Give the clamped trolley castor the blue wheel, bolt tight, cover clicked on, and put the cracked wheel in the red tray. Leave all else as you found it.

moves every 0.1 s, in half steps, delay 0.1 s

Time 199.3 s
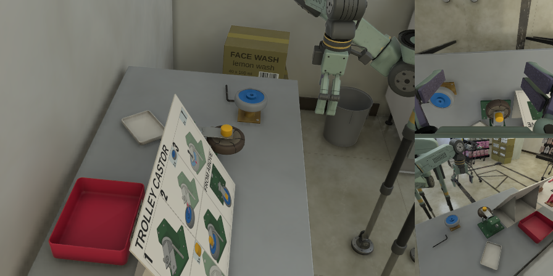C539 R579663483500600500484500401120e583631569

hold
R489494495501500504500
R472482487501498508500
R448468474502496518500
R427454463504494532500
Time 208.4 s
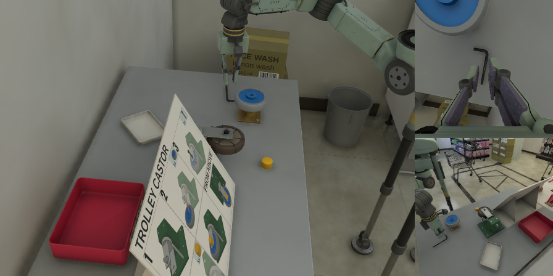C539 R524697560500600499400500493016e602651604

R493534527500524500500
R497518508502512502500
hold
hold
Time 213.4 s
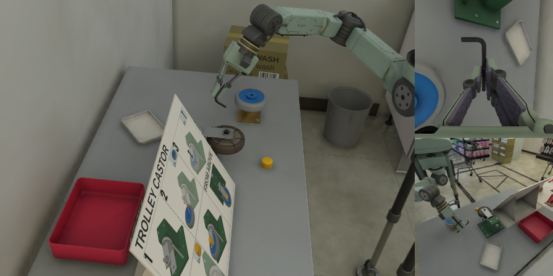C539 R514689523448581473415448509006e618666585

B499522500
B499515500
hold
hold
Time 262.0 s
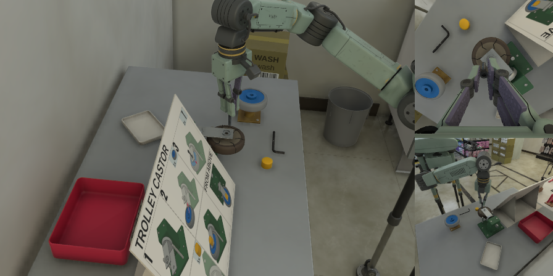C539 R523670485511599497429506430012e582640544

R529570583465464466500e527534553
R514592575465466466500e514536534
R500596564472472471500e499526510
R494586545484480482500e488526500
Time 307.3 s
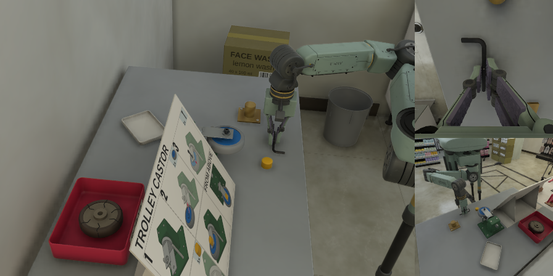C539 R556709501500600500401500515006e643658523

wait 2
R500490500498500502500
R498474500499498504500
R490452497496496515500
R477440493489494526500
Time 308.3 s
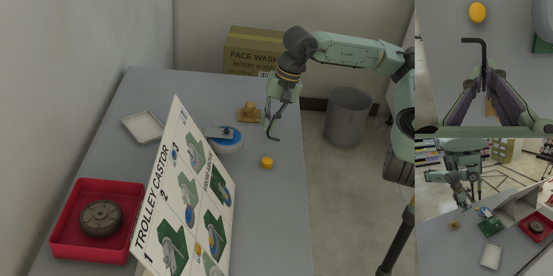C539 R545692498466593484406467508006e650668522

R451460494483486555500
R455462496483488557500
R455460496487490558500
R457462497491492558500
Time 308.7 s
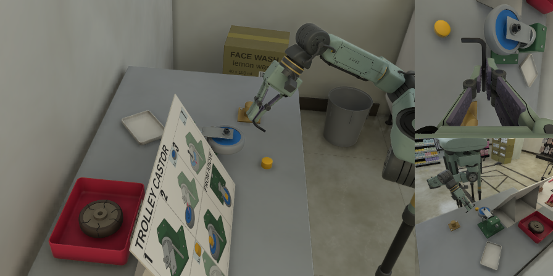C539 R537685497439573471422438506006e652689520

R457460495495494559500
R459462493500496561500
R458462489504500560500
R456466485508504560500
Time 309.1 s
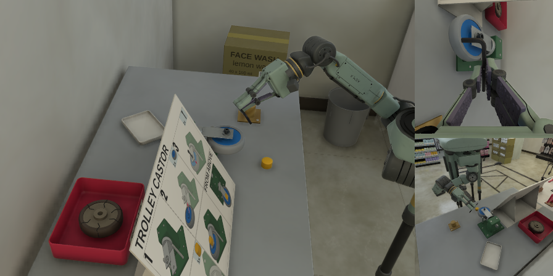C539 R528677496415541466455411505006e650711513

R457474481509506555500
R463482480508506549500e473590449
R476490487507506537500e480572452
R489498491505504526500e487552461
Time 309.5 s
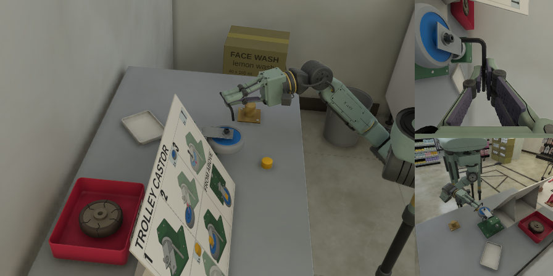C539 R519672492404505472494400501006e645729503

R496500497502502514500
hold
hold
hold
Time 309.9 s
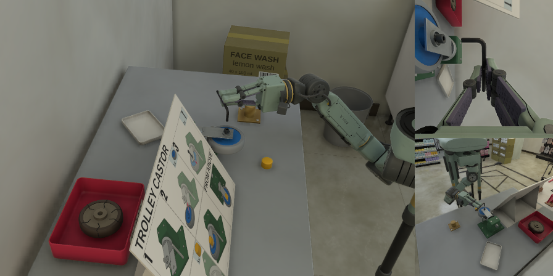C539 R519672491404500472500400500006e644733500

R500514498500500498500
R499526496
R499528496
R500520500
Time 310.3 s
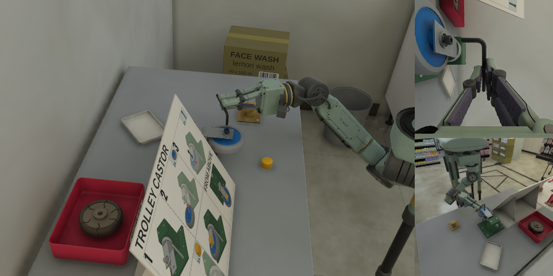C539 R519676491404500472500400500006e644736497

R500510500502498498500
hold
hold
R500504500498500502500
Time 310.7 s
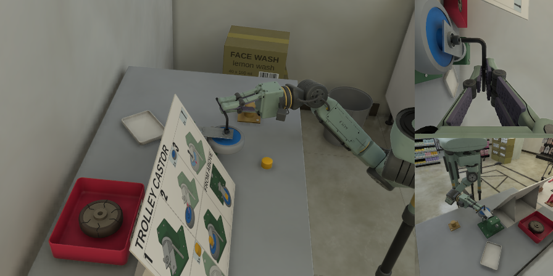C539 R519677491404501472499400499006e644736497

R500506500
R500508500
R500506500
hold
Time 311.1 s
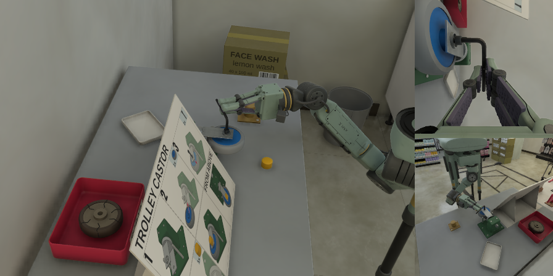C539 R519678491404500472500400500006e644738495

R500502500
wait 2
R500502500
R500504500
R500504500
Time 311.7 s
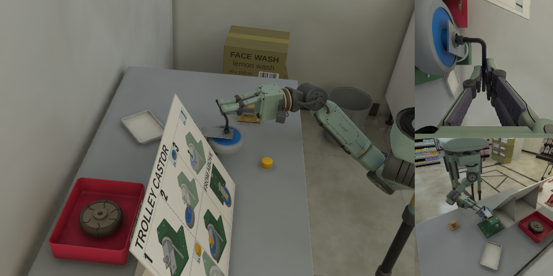C539 R519679491404500472500400500006e644739495

R500504500500502500510
R500502500500502500509
R500502500500500500500
hold
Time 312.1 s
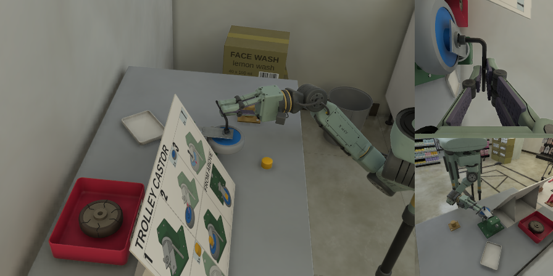C539 R519679491404500473500400500013e644739494

hold
hold
R513500504500500500503
R525498507502500498500
R525496503505502489500
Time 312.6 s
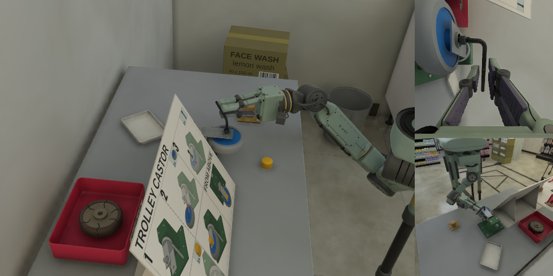C539 R521679492404500472500400500018e646739493

R517490494509504479500
R512482482518508465500
R511474474524510453500
R507474475525508444500e488324612
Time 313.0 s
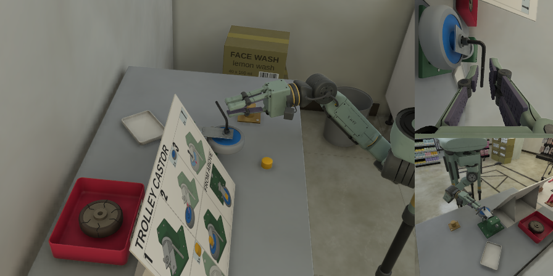C539 R524677489405521477481402491018e651719509

R503476479523508443500e459312594
R498478482520506439500
R494480485518504437500
R490482487516502433500
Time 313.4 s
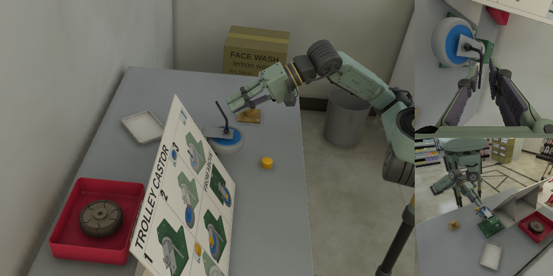C539 R525672485422561489442422478018e639679525

R487488490514502434500
R483494492510502434500
R481498494508500433500
R479504497504500437500
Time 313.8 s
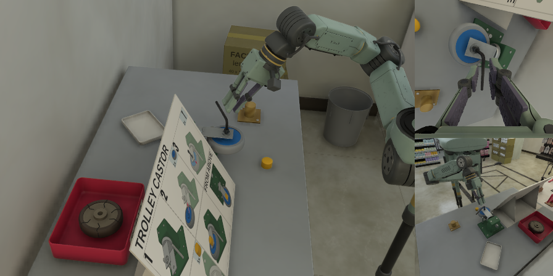C539 R521670483465594497410465473018e617648523

R477510495501500441500
R483514496500500456500
R492514497502500471500
R498508498504500487500
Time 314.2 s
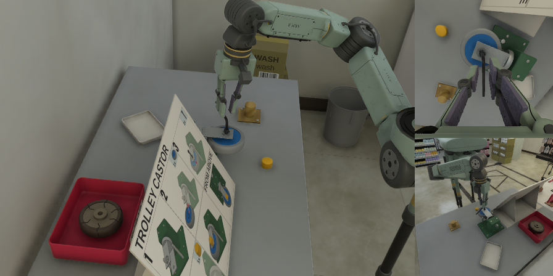C539 R518672482496600498404496472018e598639517

R500504498501500496500
hold
R500500502
R500502502
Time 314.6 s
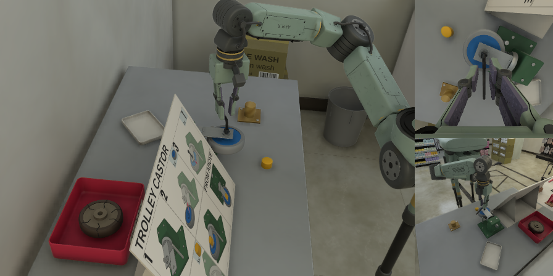C539 R518672482500600499404500472018e597639516

R500514500
R500528500
R498530500
R500522500500502500482
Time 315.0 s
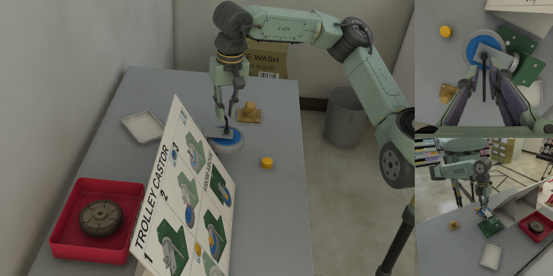C539 R518676482500600499404500472018e598641517

R502510500502520500500
R506504501500546500500
R510500501500578500500
R514500498500600500500
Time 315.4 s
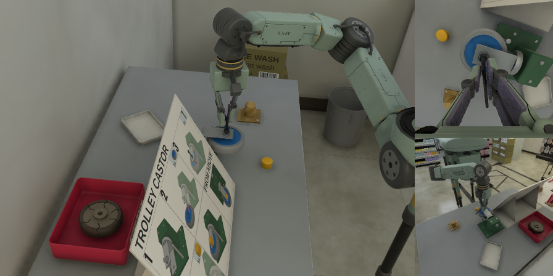C539 R519678482500600499400500503005e600639517

R514500496500612498500
R513500492500616498500e515480494
R513500488500620498500e504506503
R508502487498618498500e502506504
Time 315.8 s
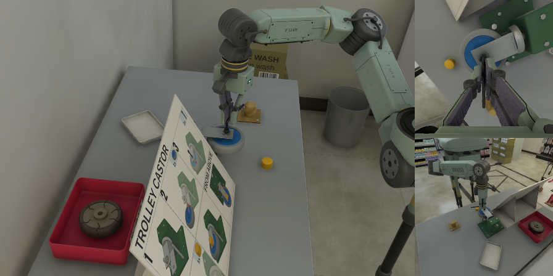C539 R522678481500600500435500576005e604634516

R506502485498616498500e500502502
R502502484498616498500e498500500
R500502484500616500500e494500499
R496502484500620500500e490506499
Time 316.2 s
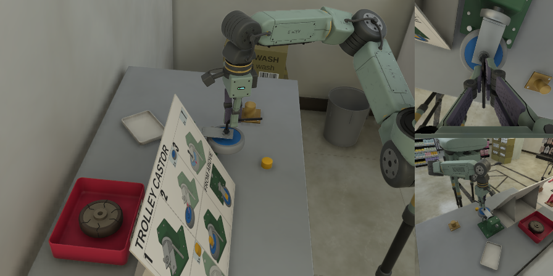C539 R523678478500600500513500599005e603634516

R492502485498616500500e488502498
R488502487498618500500e488500498
R487502490498616500500e482508500
R485502492498618500500e483502496
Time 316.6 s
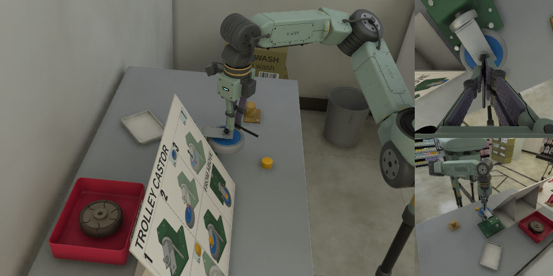C539 R522678475500600500576500565005e600635515

R483502496498616500500e486504498
R482502498500618500500e486504498
R482502502500620500500e488502498
R483502506500614500500e497482490
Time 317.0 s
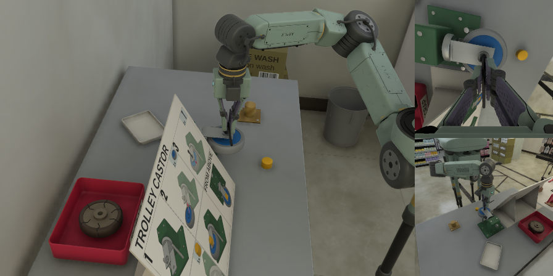C539 R518678474501600500597499476005e597635514

R487502508500598500500e504472487
R491502507500570502510e509474489
R495502505500540502508
hold
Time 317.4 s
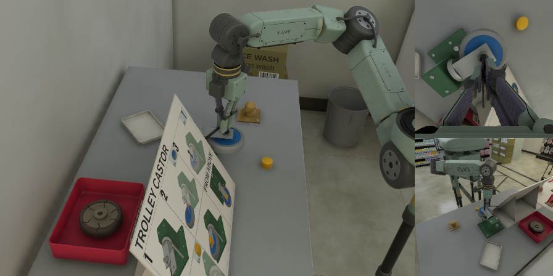C539 R516678475500600499572500431006e598630512

hold
R500498500500500500500
hold
hold
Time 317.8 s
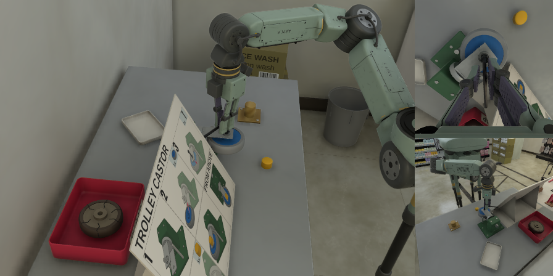C539 R516679476500600499570499429014e598630512

hold
R500476500500500500540
R500458500500496500540
R500464500500476500540
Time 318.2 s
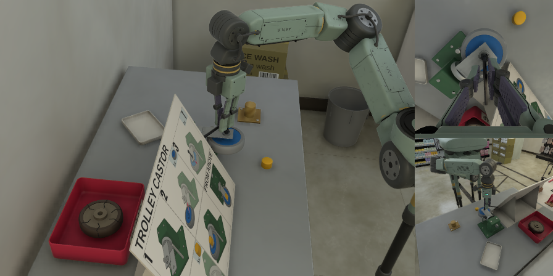C539 R516673476500600499572500431021e598628511

R500488500500450500540
R500500502500416502540
R500502502502392502540
R498500500502380502500e476552517
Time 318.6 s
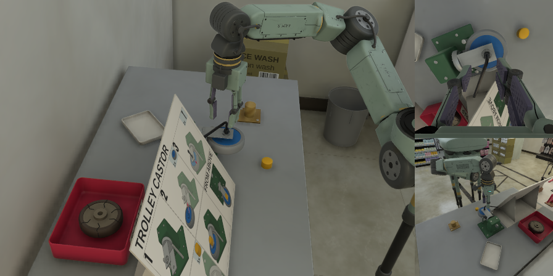C539 R516672476499600499597500476051e596633513

R498502500500378500500
R498502502500380500500e483532508
R500500502500378500500e492512503
R500500502500378502500e498506502
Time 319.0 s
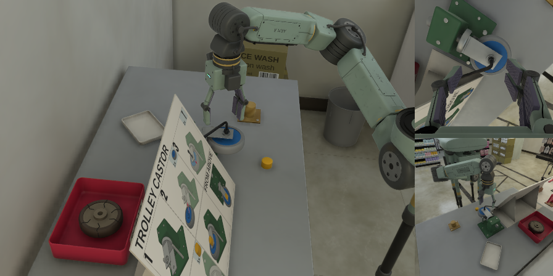C539 R516672476500600499580500560073e592641515

R498500502500378502500e498504500
R498500502500376502500e502494498
R500500500500378502500e500500500
R500500500500378502500e500498500
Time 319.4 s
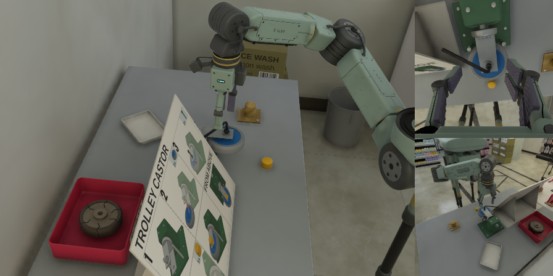C539 R516673476500600499493501600073e592641515

R500500502500376502500e496504501
R498500502500380502500e502494498
R498500502500380502500
R500500502502378502500e500496498
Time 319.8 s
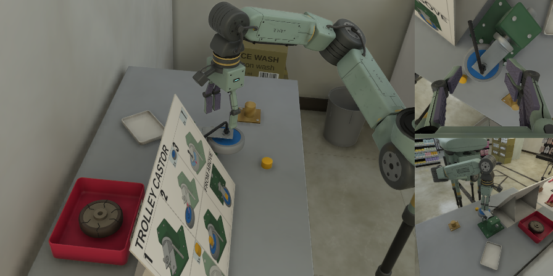C539 R515672477499600499420500559073e592641516

R500500500500376500500e500494498
R500500500500376500500e502492498
R498500502500378502500e496504501
R498502502500378502500e500500500
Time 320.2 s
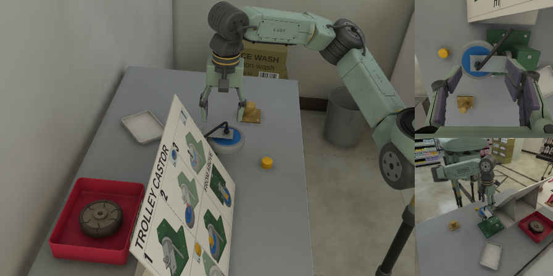C539 R515673477500600499401500485073e592641516

R500500500500378502500e502492498
R500500502500378502500e500498500
R500500502500378502500e500502500
R498500502500380500500e496506501
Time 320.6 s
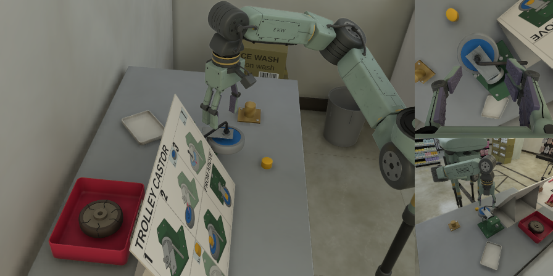C539 R515673477500600499448499414073e592641516

R498500502502382502500
R500500500500402502500
R500502500500428500500e494508501
R500500500500462500500
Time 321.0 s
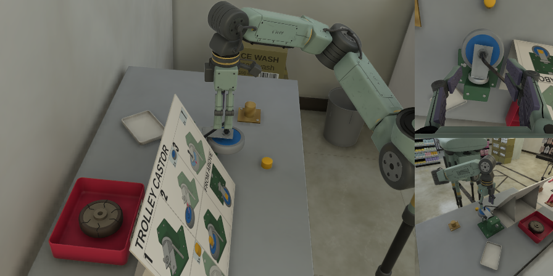C539 R515673478500600499520499402073e590644516

hold
R500500500500498500500
hold
hold
